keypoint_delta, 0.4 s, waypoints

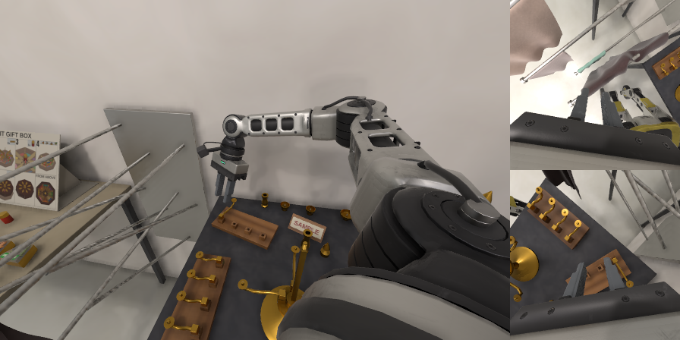R -97 382 454, -24 94 -24, -69 1 73, 33. L -417 187 -136, -11 98 17, 85 0 52, 24. Base. Head -51 33. Camera 558, 0 54 84, 100 0 0

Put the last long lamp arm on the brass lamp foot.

R469597562529496490507496461 L500500500 B500500500 E501500
